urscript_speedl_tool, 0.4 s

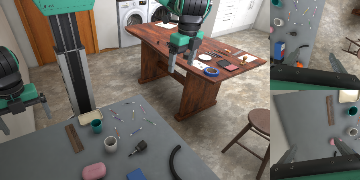R -339 408 374, 0 100 0, 84 0 54, 110. L 166 309 558, -2 100 2, 83 1 55, 87. Camera 650, 0 60 80, 100 1 0

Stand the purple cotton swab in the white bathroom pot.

speedl(in_tool([0.000, 0.001, 0.000, 0.00, 0.00, 0.00]), a=5) # right
rq_move(0) # right
speedl(in_tool([0.120, -0.125, 0.144, 0.08, 0.35, -0.27]), a=5) # left
rq_move(104) # left
